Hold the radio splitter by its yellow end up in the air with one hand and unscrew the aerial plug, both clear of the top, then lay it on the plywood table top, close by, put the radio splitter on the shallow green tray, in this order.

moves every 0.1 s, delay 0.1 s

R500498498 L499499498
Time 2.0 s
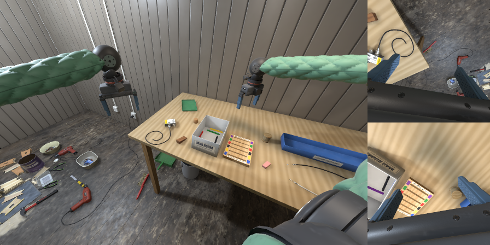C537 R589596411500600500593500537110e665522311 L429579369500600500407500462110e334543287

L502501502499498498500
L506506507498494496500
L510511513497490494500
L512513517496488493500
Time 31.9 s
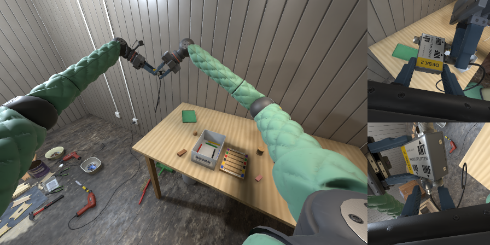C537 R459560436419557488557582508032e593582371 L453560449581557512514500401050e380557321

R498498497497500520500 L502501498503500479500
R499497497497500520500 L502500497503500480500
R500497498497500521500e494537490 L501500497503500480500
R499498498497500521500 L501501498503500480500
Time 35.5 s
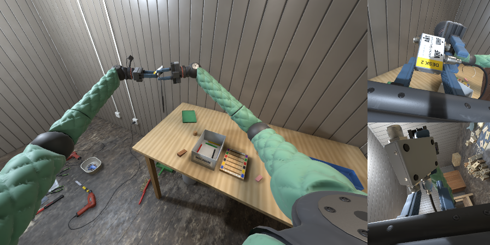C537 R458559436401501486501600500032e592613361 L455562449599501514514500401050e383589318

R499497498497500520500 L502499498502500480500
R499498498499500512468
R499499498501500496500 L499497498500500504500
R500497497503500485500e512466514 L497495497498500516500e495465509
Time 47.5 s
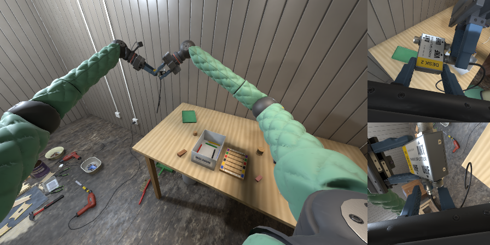C537 R459560436417554488554584507032e595581370 L453561449583554512515500401050e380562321

R498497497498499521500 L502501497503500479500e509533502
R499497497498500520500 L502500497503500479500
R499497497497500520500 L501499498503500480500
R499498498497500521500 L501501498503500480500
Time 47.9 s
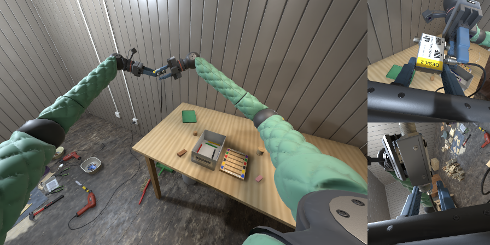C537 R458559435405528487527596504032e598595366 L454562449595527514514500401050e379577319

R499499498497500521500 L502501498503500480500
R499498498497500520500 L502501499503500480500
R499497498497500520500 L502500499503500480500
R499497498497500520500 L502500498503500480500
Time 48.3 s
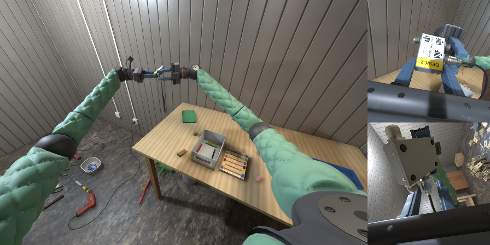C537 R458559435401498486498600500032e593612360 L455563450599498514514500401050e384592318

R499498498498500518468 L502500497503500482500
R499499498500500504500 L500498498500500496500e514497507
R499499498502500489500 L498496498498500511500e499472509
R499496496503500482500 L497491497498500518500e494459510
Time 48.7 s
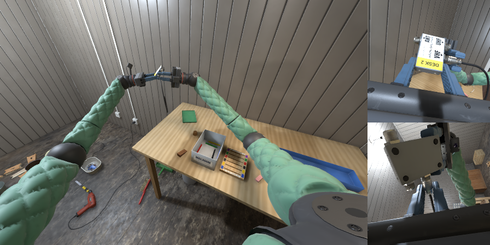C538 R458559435401491486491600499017e591616358 L456563449599491514514500401050e386595317

R499498496503500481500 L497493496497500519500
R499499498503500480500e505458517 L497494497497500520500
R500500499503500479500 L497495499497500521500
R500500500503500479500 L497495499497500520500
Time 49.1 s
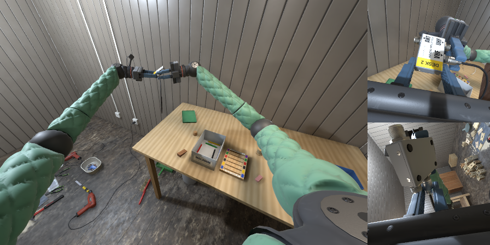C537 R458560435403520486520598503017e598599365 L455562449597520513514500401050e381580319

R500499499503500480500 L497494498497499520500
R500498498503500480500 L497494497497499519500
R500497497503500480500 L497493497497500519500
R500497498503500480500 L498493497497500519500
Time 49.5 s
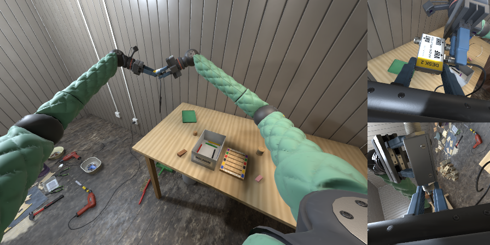C537 R458560435413548488548588506017e597584369 L454561449587548512514499401050e380565321

R500498498504500480500 L498494498498500520500
R500499499503500480500 L498495498498500520500
R500497499503500483515 L498495498498500517500e528467512
R499497498501499497500e489495504 L499497498499499503500
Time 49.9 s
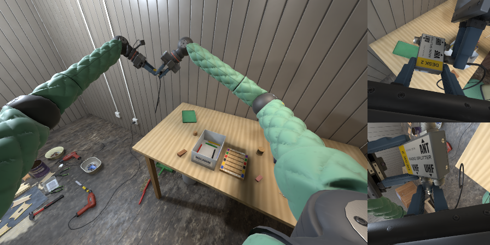C537 R459560436430571491571570509017e592571373 L453559449570571510514500401050e384550323

R498497498499499512500 L499500497502499488500
R498500499497500519500 L500502498503500481500
R498499499497500520500 L500503499503500480500
R499498498497500520500 L502502499503500480500
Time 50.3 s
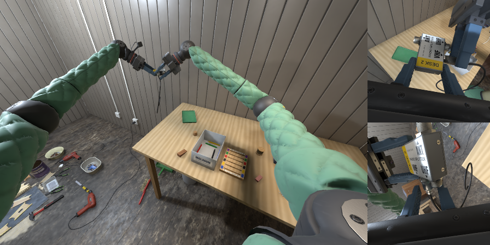C537 R458560436417554488554584508032e596580370 L454560449583554512515500401050e380561321

R499497497497500521500 L501501497503500479500
R499497497497500521500 L501500497503500479500
R499497497497500520500e492538492 L501500497503500480500
R499497498497500520500 L502501498503501480500
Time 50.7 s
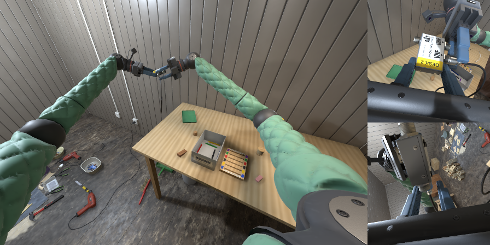C537 R458560435405527487527596503032e598595366 L454562449595527514515500401050e379577319

R499497498497500521500 L502501499503500479500e522530505
R498498498498500521500 L502501499503500480500
R499498498498500520500 L501500498503500480500
R499498498497500520500 L502500498503500480500
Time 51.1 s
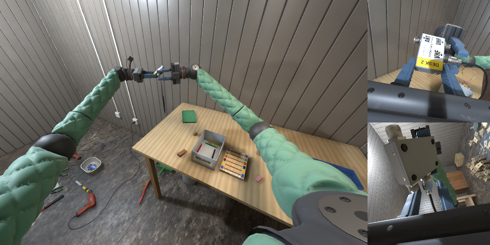C537 R458559435401498486498600500032e594612360 L455563449599497514514500401050e384592318

R500498499497500518468e473537490 L502500498502500482500
R499498498499500504500 L501498498500500496500
R499498497502500489500 L498496497499500511500
R500496497504500482500 L496492496498500519500
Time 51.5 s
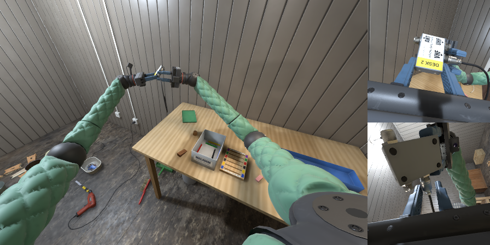C538 R458559435401491486491600499017e592615358 L456563449599490514514500401050e386596317

R499499497503500480500 L496494496497500520500
R499499498503500480500 L496495497497500520500e499456511
R500500499503500480500 L497495498497500520500
R500499500503500480500 L497495498497500520500
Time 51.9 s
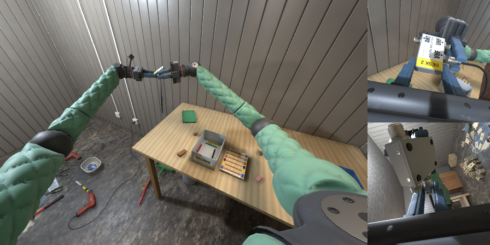C537 R458560435403520486520598503017e597599365 L454562449597520514514500401050e380580319

R501499499503501479500 L497495498497500520500
R500498499503501480500 L497494497497500519500
R500497498503500480500 L497493497497500520500
R500498498503500480500 L497494497498500520500
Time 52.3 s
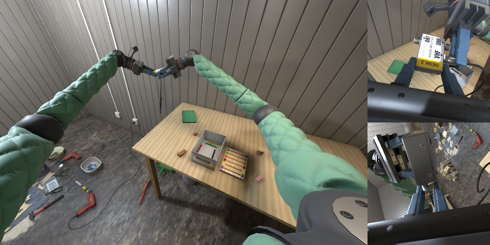C537 R458560435413548488548588506017e597584369 L454561449587548512514499401050e380565321

R500498499504500480500e483467512 L498494497498500520500
R501498499503499480500 L498495498498500520500
R501497499503499482500 L499495498498500518500e529465513
R500497498502500489500 L498496497498500511500
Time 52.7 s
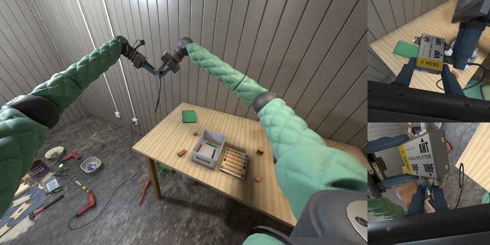C537 R459561435431572490571570510017e592569373 L453559449569571510515500401050e384550323

L499498497500500504500
hold
R499497499500500500500
hold
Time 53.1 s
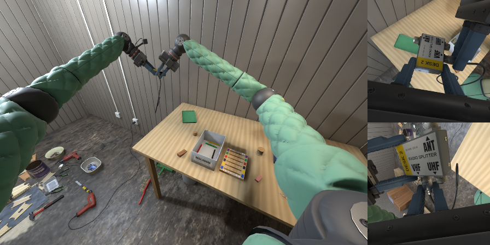C537 R459561435433574491573567510017e591568373 L453559449567574510515499401050e385548323

hold
L500498497
hold
hold
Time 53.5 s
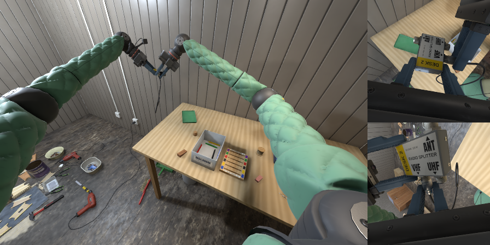C537 R459561435433574491573567510017e591568373 L453559449567574510515499401050e385548323

hold
hold
R499497498499500508515 L500500498502500492500
R499497498498500517500 L500502497503500484500
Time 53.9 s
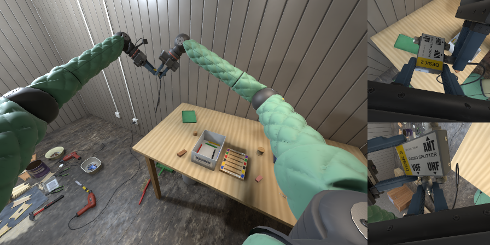C537 R459561435430571490570570510017e592570373 L453559449570571510515500401050e384550323

R499498499497500520500 L500504498503500480500
R499497499497500520500 L499501499503501480500
R498498498497500520500 L500500498503501480500
R499499498497500520500 L501501497503500480500
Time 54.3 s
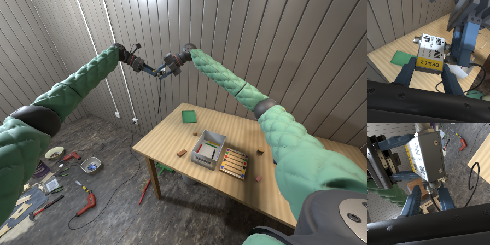C537 R458560435413547488547588507032e597584369 L454561449587547512514500401050e380566321

R499498498497500520500 L501501498503500480500
R499498497497500520500 L501501498503500479500e515532503
R499499497497500520500e491539491 L502501498503500479500
R499498498497500520500 L501500498503499480500
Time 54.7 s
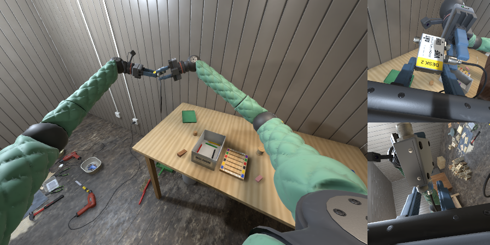C537 R458559435403520486520598502032e598598364 L454562449597519514514500401050e380580319

R499497498498500520500 L502500498503500480500
R498498498497500520500 L502500498503500480500
R499498498497500520500 L503500499503500480500
R499499498498500517468 L502499499502500483500
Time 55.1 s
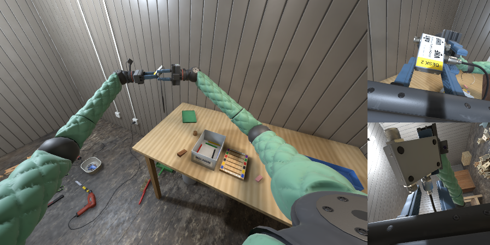C537 R458559436401490486491600498032e592615359 L455563450598490514514500401050e386595317

R499499498500500504500 L501498498500500496500
R499498497502500490500 L497496497498500510500
R500496497503500482500 L496493496498500518500
R499499496503500480500e509457517 L496493496497500520500
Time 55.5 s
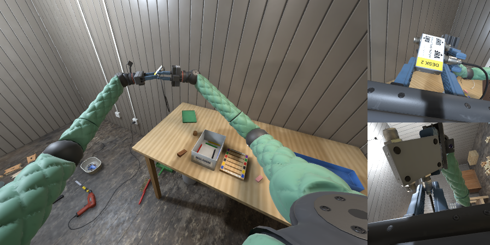C537 R458559435401498486498600500017e594611360 L455563449599498514514500401050e384592317

R500499497503500480500 L496494497497500520500
R500500499503500480500 L496495498497500520500
R500500500503500479500 L496496499497500520500e506457511
R500499499503500479500 L496495499497500520500e509455512
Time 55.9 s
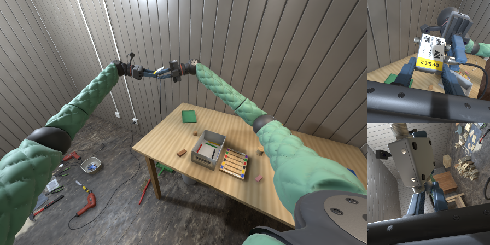C537 R458560435406531486531595504017e598594366 L454562449594531513514499401050e380577319

R500498498503501479500 L497494497497500520500
R501498498503500480500 L497494497498500520500
R501497498503500480500 L498493497498500520500
R500497498503500481500 L498494497498500520500
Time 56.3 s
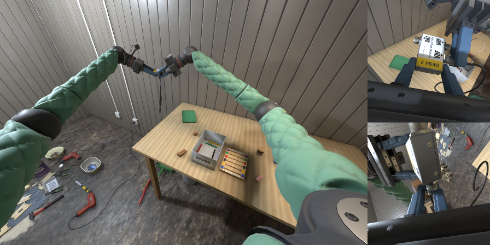C537 R458560435419558489557582507017e597579370 L454560449581558511514500401050e380560321

R500497499503500480500 L498494498497500520500
R500498499503499483515 L499495498498500517500
R500497499501499497500 L499498498500500503500
R499498498499500512500e501517498 L500501497502500488500
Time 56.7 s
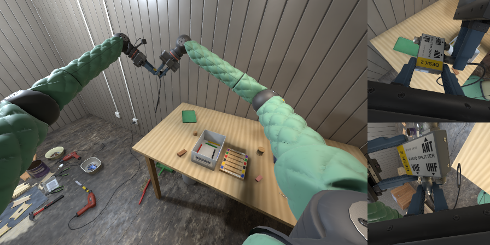C537 R459560436429570490569571510032e592570373 L453559449570570510514500401050e384551323

R498499499498500518500 L500503498503500481500
R498498498497500520500 L500502499503500480500e505531502
R498498498497500521500 L500501498503500479500
R499498498497500520500 L502500497503500480500
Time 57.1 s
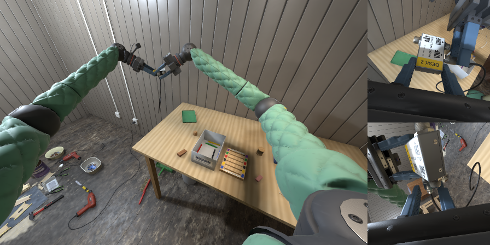C537 R458560436413548488547588507032e598582369 L454560449587547512514500401050e379564320

R499497497497500520500 L502500497503500480500
R499497497497500521500 L501501498503500479500
R499498498497500521500 L501501498503500479500
R499498498497500520500 L502501499503500480500
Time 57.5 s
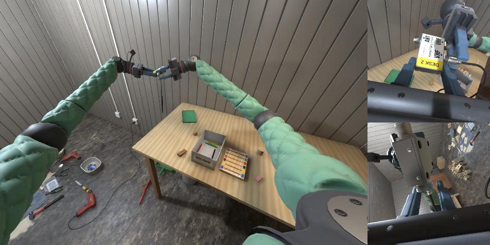C537 R458559436403520486519598502032e598598365 L454562449597519514514500401050e380581319

R498498498498500520500e482541490 L502501499503500480500
R499498498498500521500 L502500498503500480500
R500498498497500520500 L502500498503500480500
R499498498497500517468 L503499498502500483500e527518506
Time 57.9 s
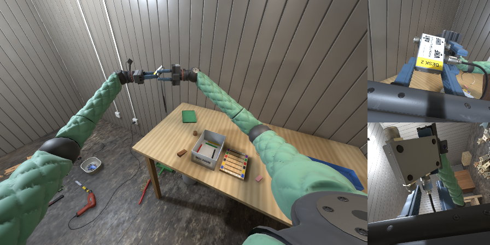C537 R458559435401490486490600499032e593615359 L455563449598490514514500401050e387596317

R499498498499500504500 L500499498500500496500
R498498498502500490500 L497496498498500511500
R499497497503500482500 L496492496497500518500
R500498496503500480500 L497493496497500520500
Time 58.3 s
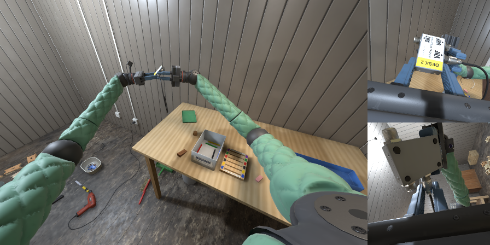C537 R458559435401498486498600499017e595610360 L455563449599499514514500401050e384592317

R500499498503500480500 L497494497497500519500
R500499500503500480500e501459515 L497495498497500519500
R500500500503500479500 L497495499497500520500
R500499499504500480500 L497494498498500520500e508456511
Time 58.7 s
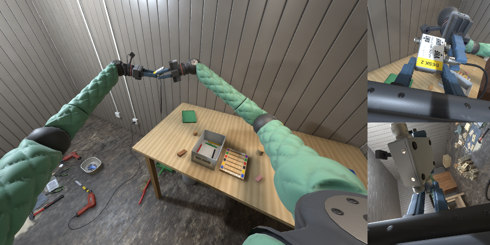C537 R458560435405527486527596503017e599593366 L454562449595527513514499401050e380577319

R500498498504500480500 L497494497498500519500
R500497498503500480500 L497493496497500519500
R500497498503500480500 L497493497497500520500
R500498499503500481500 L498494498497500520500
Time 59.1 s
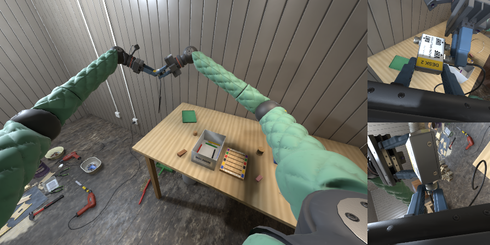C537 R458560435417555488554584507017e597578370 L454560449583554512514500401050e380560321

R501498499503500481500 L499495498498500519500
R501497499503500483515 L499495498498500517500
R499497498501500497500 L499498497500500503500
R498497498499500512500 L499501497502500488500
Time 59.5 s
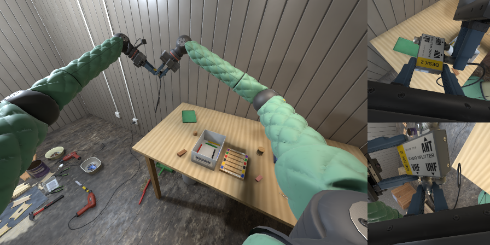C537 R459560435429570490569572510022e593570373 L453559449571570510514500401050e383551323

R498499499498500518500e504529495 L500504498503500481500
R498498499497499520500 L500501499503500480500
R499498498497500520500 L501501498503500480500e508532503
R500498497497500520500 L502501498503500480500
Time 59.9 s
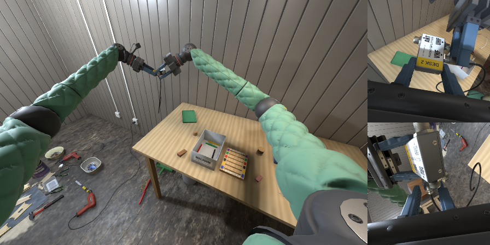C537 R458560436413547488547588506032e598582369 L454561449587547513514500401050e380565320

R500497497497500520500 L501500497503500480500
R499497497497500520500 L501501497503500480500
R498498498497500520500 L501501498503500480500
R498498499498500521500e485541491 L502501499503500480500e521529504
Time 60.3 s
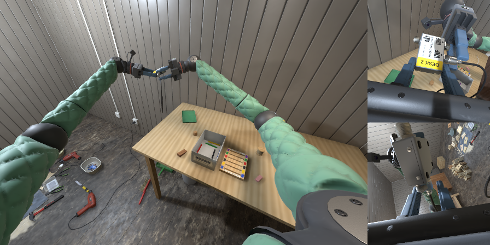C537 R458560436402516486516599502032e599597365 L454562449598516514514500401050e380581319

R499498499498500521500 L502501499503500480500
R499497498497500520500 L502500499503500479500
R499498497497500520500 L502500498503500479500
R499498498497500519500 L502499498502500481500
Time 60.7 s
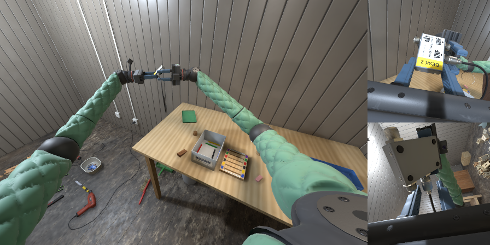C537 R458559435401490486491600499032e593614359 L455563450598489514514500401050e386596317

R500498498498500512500 L501499498501500488500
hold
hold
hold
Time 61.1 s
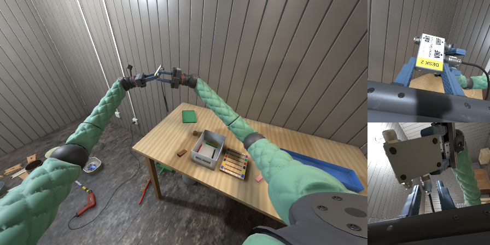C537 R458559435403480486480598497032e590621357 L456563449597479514514499401050e389601317

hold
hold
hold
R499499498501500492468 L499496498499500508500
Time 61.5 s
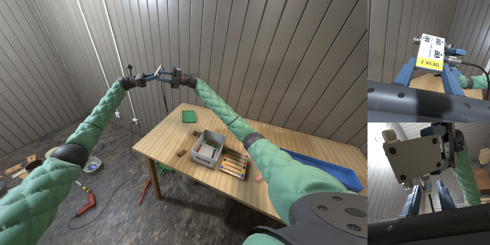C537 R458559436403480486480598497032e590621357 L456564450597479514514499401050e389600317

R498499498503500484500 L497495497498500516500
R500497498504500481500 L496493496498500519500
R499499497503500480500e509458516 L496494496497500519500e495458510
R500499498503500480500 L497494497497500519500
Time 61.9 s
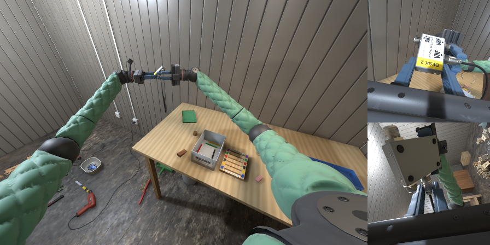C537 R458560435401506486506600501017e597605362 L455563449599506514514500401050e382588318

R500499499503500480500 L496494498497500520500
R501500500503501479500 L497495498497500520500
R501499499503501480500 L497494498497500520500
R501498498503500480500 L497494497497500520500
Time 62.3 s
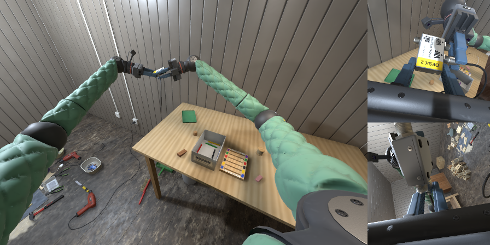C537 R458560435408538487538593505017e599588367 L454561449591539513514499401050e379572320

R500497498503500480500 L497494497498500519500
R500497498503500480500 L497494497498500519500
R500498498503500480500e482467512 L497495497497501520500
R500497499503499480500 L498495498498500520500
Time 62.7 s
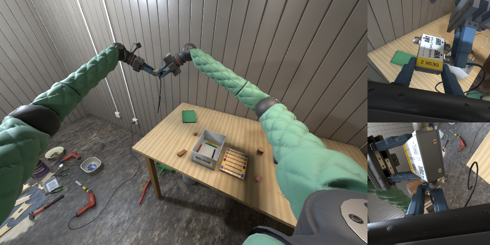C537 R458561435422561489561579508017e596574371 L454560449579561511514499401050e382557322

R501497499503499483515 L499495498498500517500
R500496499501500497500 L499498497500500504500e518492508
R499497499499500512500 L500501497502500489500e506516503
R498499499497500519500 L500504498503501481500
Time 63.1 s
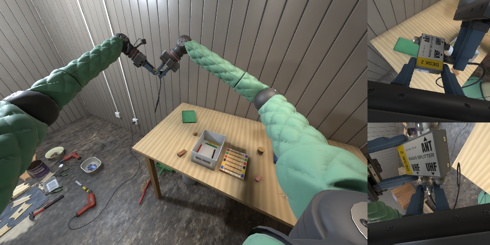C537 R459560436426566490565575509032e595571372 L453559449574566511515500401050e382553322

R498499498497500520500 L500502499503500479500
R499498498497500521500 L501501499503500479500
R499498497497500521500 L501500497503500479500
R499497497497500521500 L502500497503500480500
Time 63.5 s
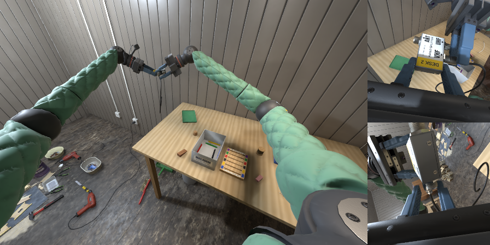C537 R458560436410541487541591505032e599585368 L454561449590541513514500401050e379568320

R499497497498500520500e493538492 L501501497503500480500
R498498498498500520500 L502501498503500480500
R498498498497500521500 L501501499503500479500
R498499498497500521500 L502501499503500479500
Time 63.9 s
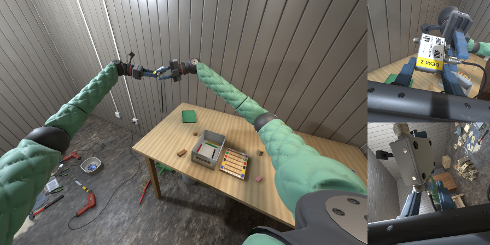C537 R458559436402513486513599502032e599600364 L455562449598512514514500401050e381584319

R499498498497500521500 L502501498503500480500e525527504
R500498498497500520500 L502500498503500480500
R500498498497500518468 L502498498503500482500
R499499498500500504500e488509500 L501498498501500496500
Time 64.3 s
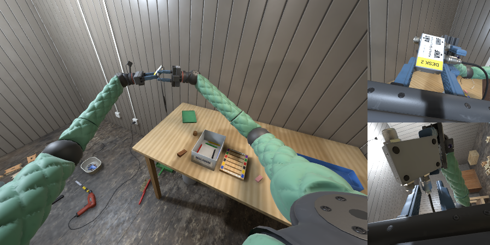C537 R458559435402485486485599498032e592618358 L456563449598484514514500401050e388598317

R498499498502500489500 L498496497498500511500
R500495497503500482500 L496493496497500519500
R499499497503500480500 L496493496497500519500
R500499498503500480500 L497494497497500519500
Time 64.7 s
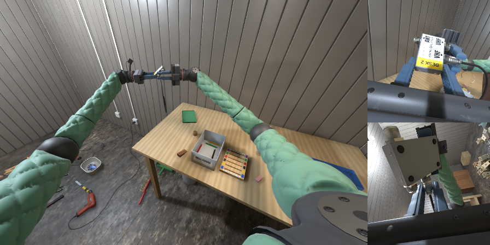C537 R458559435401506486506600501017e597604362 L455563449599506514514500401050e382588318

R500500499503500480500 L497495498497500520500e503456512
R500500500503501480500 L497495499497500520500
R500498499503501480500 L497494498498500520500
R500498498503500480500 L497494497498500520500
